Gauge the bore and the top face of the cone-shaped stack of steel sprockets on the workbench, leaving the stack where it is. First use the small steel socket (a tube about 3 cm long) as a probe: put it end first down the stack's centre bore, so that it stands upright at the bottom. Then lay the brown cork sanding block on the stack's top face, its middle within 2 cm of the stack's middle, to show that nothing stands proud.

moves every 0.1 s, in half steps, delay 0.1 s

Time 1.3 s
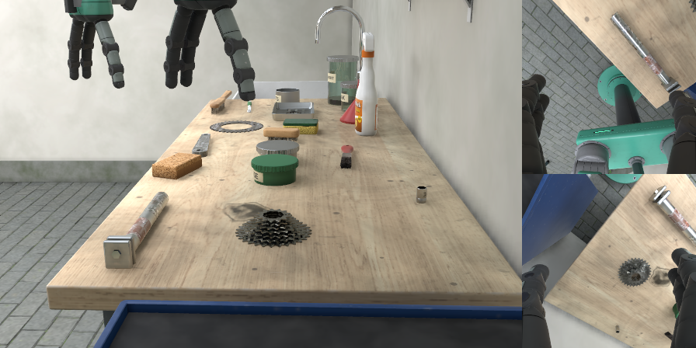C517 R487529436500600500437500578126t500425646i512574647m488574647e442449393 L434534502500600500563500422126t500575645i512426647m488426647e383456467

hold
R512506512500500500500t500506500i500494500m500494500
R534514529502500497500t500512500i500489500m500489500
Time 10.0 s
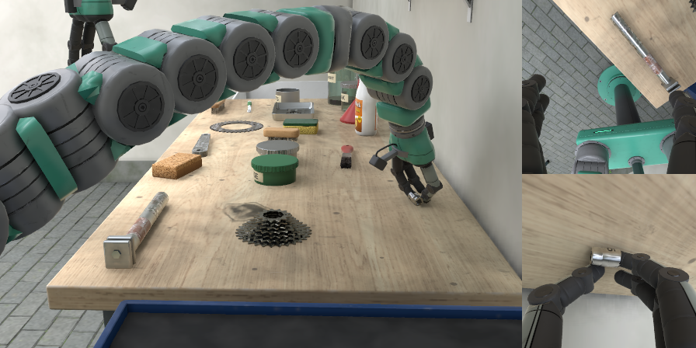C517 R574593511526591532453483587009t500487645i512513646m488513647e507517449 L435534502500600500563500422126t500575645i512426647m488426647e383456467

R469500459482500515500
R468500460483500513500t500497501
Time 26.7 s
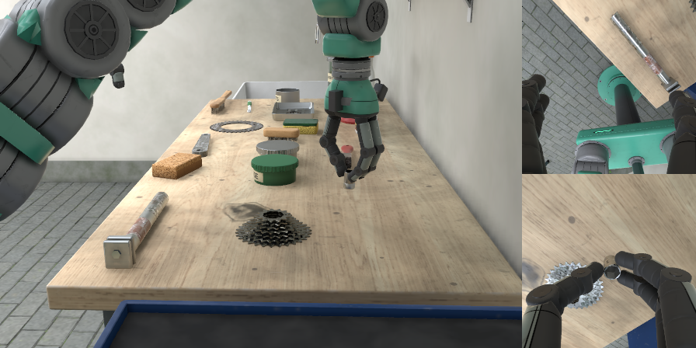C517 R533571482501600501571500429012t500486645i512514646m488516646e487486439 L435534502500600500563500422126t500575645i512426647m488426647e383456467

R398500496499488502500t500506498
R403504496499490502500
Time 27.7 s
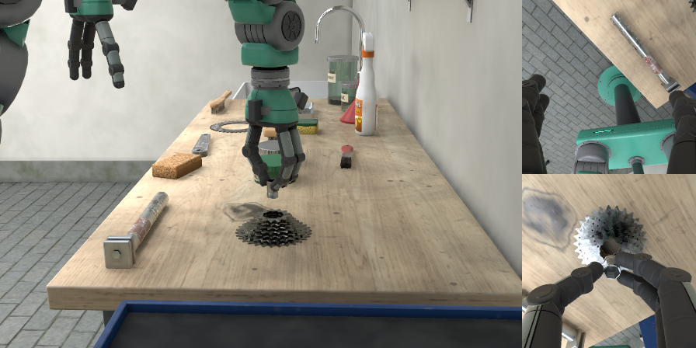C517 R506574480500600500576500435013t500485645i512514646m488516647e467478438 L435534502500600500563500422126t500575645i512426647m488426647e383456467

R502502501
R501516503
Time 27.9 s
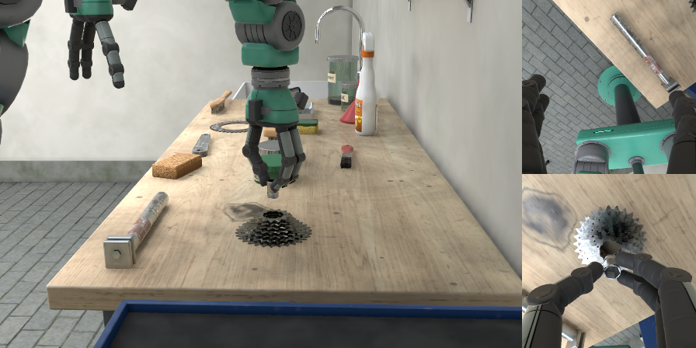C517 R507574480500600500576500435013t500485645i512514646m488516647e467478438 L435534502500600500563500422126t500575645i512426647m488426647e383456467

R499530502
R499540502
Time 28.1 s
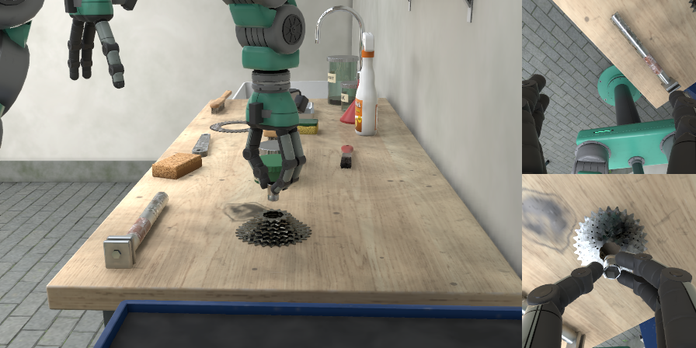C517 R507577481500600500576500435013t500485645i512515646m488516647e468480439 L435534502500600500563500422126t500575645i512426647m488426647e383456467

R498542499
R498538499
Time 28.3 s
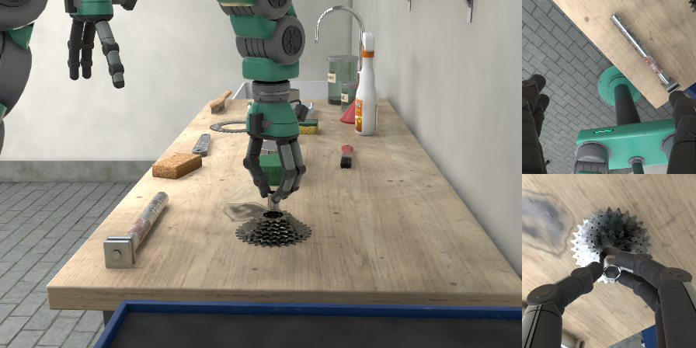C517 R507582481500600500576500435013t500485645i512515646m488516647e468482440 L435534502500600500563500422126t500575645i512426647m488426647e383456467

R498528499
R500514500
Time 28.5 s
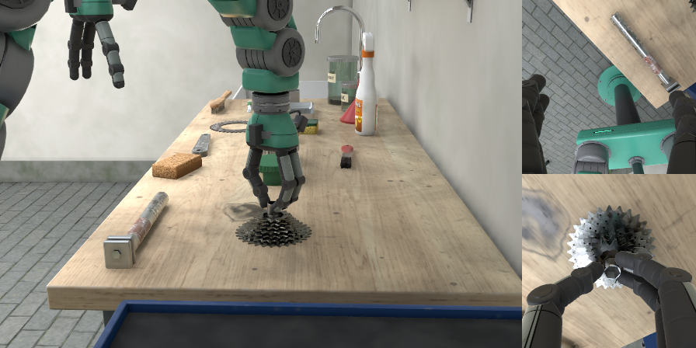C517 R506585481500600500576500435013t500485645i512515646m488516647e469483441 L435534502500600500563500422126t500575645i512426647m488426647e383456467

R500504500
hold
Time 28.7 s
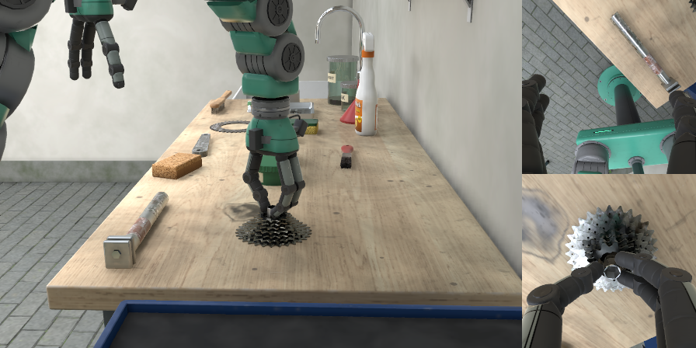C517 R506586481500600500576500435013t500485645i512514646m488516647e469484441 L435534502500600500563500422126t500575645i512426647m488426647e383456467

hold
Rt500502499i500499500m500498499
Rt500499500i500499500m500499500
Ri500501500m500501500
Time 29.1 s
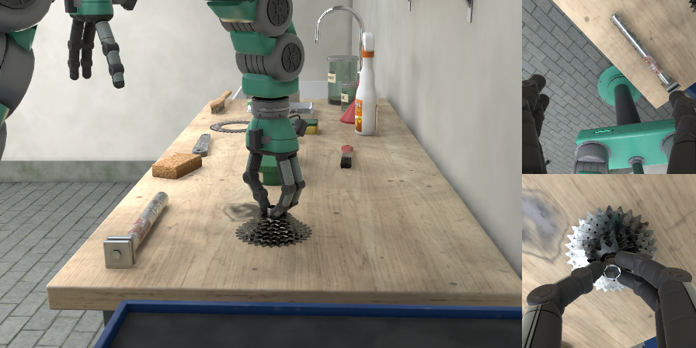C517 R506586481500600500576500435014t500485645i512515646m488516647e469484441 L435534502500600500563500422126t500575645i512426647m488426647e383456467

Rt500498500i500502500m500502500
Rt500498500i500503500m500503500
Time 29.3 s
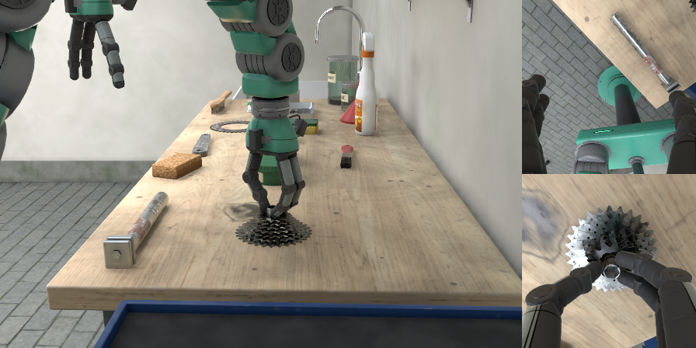C517 R506586481500600500576500435015t500484646i512515646m488517647e469484441 L435534502500600500563500422126t500575645i512426647m488426647e383456467

Rt500497500i500504500m500503500
Rt500496500m500505500
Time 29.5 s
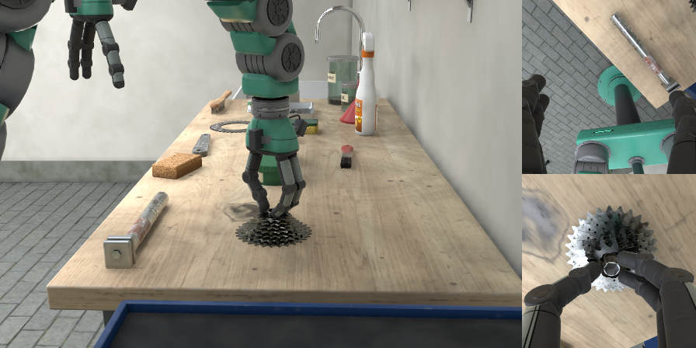C517 R506586481500600500576500435018t500482645i512517646m488518647e469484441 L435534502500600500563500422126t500575645i512426647m488426647e383456467

Rt500497500m500503500
hold
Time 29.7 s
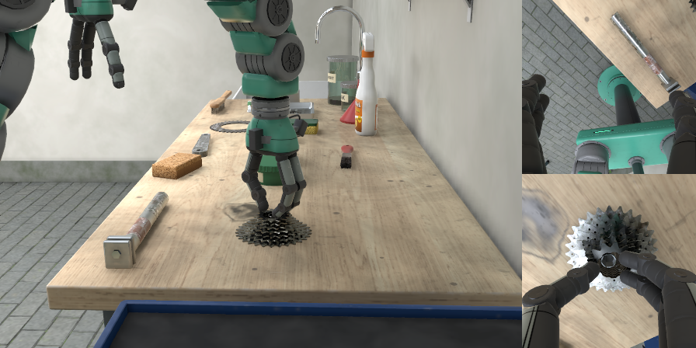C517 R506586481500600500576500435023t500480646i512519646m488521647e469484441 L435534502500600500563500422126t500575645i512426647m488426647e383456467

hold
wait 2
R501470498 L508510526500496500500t500494500i500506500m500506500
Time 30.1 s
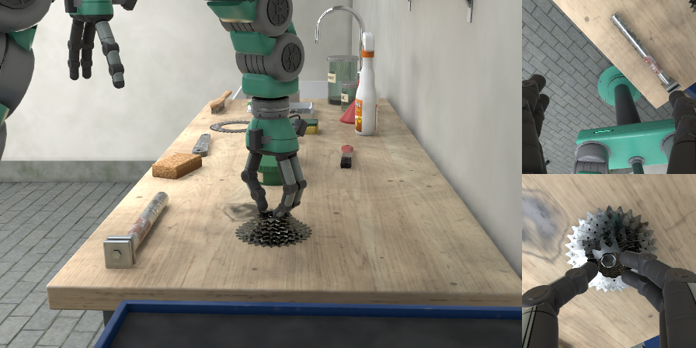C517 R506586481500600500576500435024t500480646i512519646m488521647e469484441 L435534502500600500563500422126t500575645i512426647m488426647e383456467

R502440492 L517518554500492500500t500489500i500511500m500511500
R511422469500504500500t500499500 L524528579501488498500t500488500i500512500m500512500
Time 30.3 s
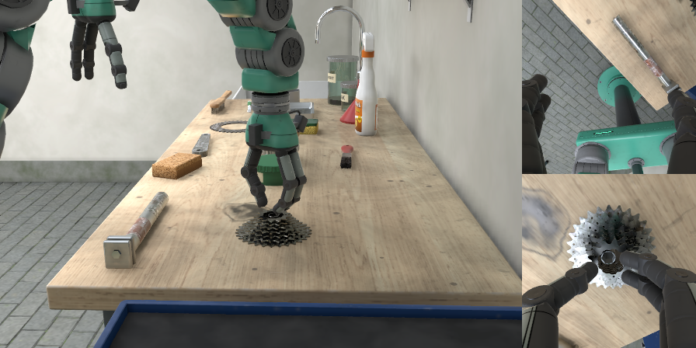C517 R507580480500600500576500435024t500480646i512519646m488521647e468481439 L436536507500600500565500424120t500569646i512432647m488432647e385458471

R518422441500510500500 L526534590503484499500t500490500i500511500m500511500
R523436416499516502500i500501500m500499500 L527536597503480499500t500493500i500511500m500511500
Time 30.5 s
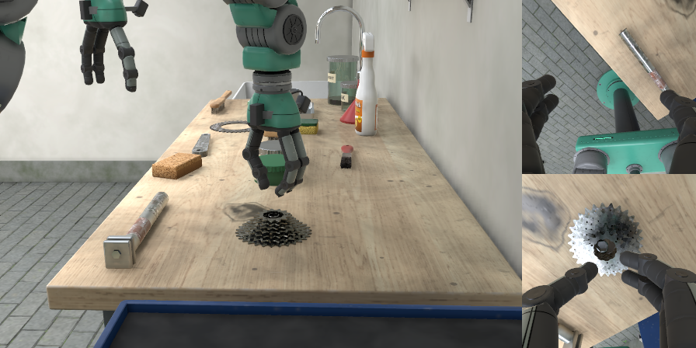C517 R508571474501600501574500433024t500479646i512519646m488521647e467475433 L439539516500600500569500428106t500562646i512439647m488439647e389462478

R528450405499520502500 L529538600504480498500t500495500i500511500m500511500
R530462397499522502500 L530540599504480498500t500495500i500504500m500504500
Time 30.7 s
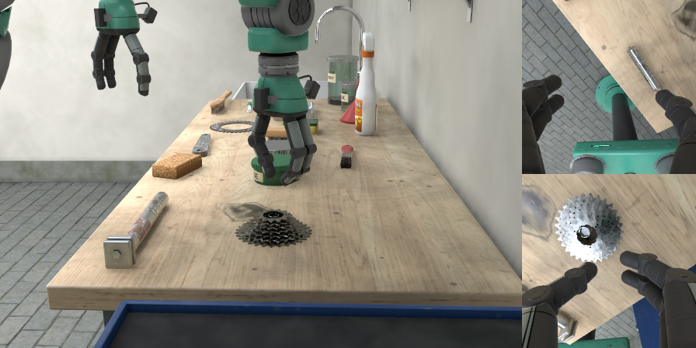C517 R511566465500600501569501428024t500479646i512520646m488520647e467471426 L442543526500600501574500433096t500559646i512446647m488446647e394466486

R531468395497524501500 L531542597504478498500t500494500i500504500m500504500
R532474394497526501500 L530544596504478498500t500501500
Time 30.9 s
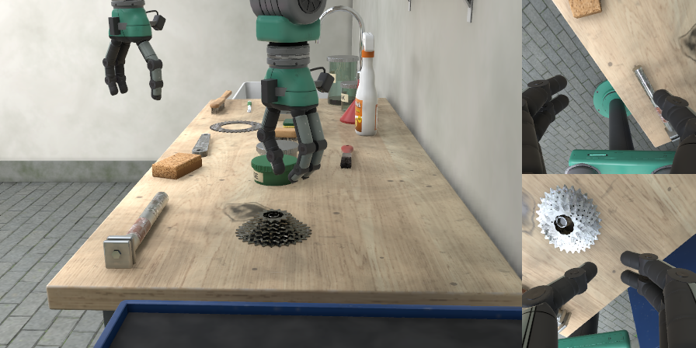C517 R514562454500600501563500422024t500479646i512520646m488520647e468468418 L445547536501600502579500439091t500555646i512448647m488448647e398472494

R532474394497524501500 L528546595504478498500t500493501i500510500m500510500
R531474391499524502500 L527550592504480498500t500499500i500501500m500501500
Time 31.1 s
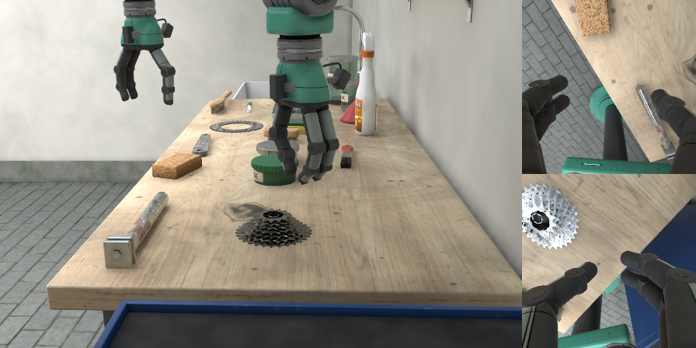C517 R518559443500600501556500417024t500479646i512520646m488520647e468466411 L448551546501600502583500445087t500555646i512451647m488451647e402478502

R529476394499522502500 L527556592504480498500t500496500i500502500m500502500
R527478407498518499500 L527562585504482498500t500499499i500497500m500497500
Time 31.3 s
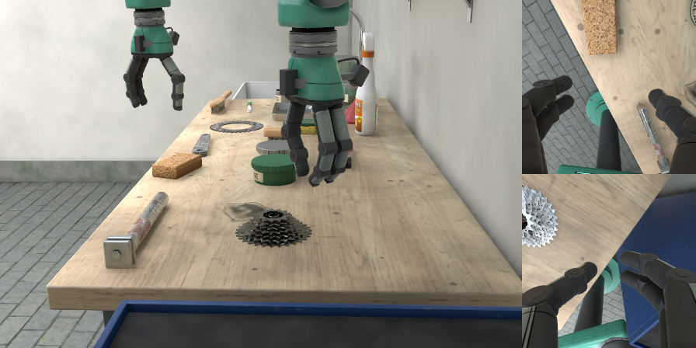C517 R521557432500600501549501413024t500479646i512520646m488520647e469464403 L451557556501600503587500451083t500552646i512452647m488452647e405486509

R523480425498512499500 L525564577504484498500
R514488457 L519560562501490498500
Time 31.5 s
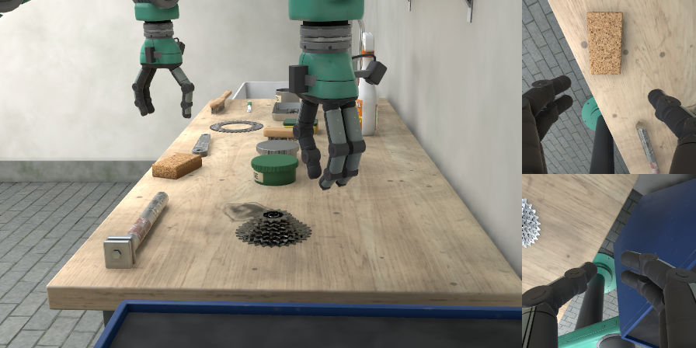C517 R523555424500600501545501411024t500479646i512520646m488520647e470462398 L454563564502600504590500456083t500551646i512451647m488451647e409495516

L513550545501494498500
R500500500497502501500 L506530525
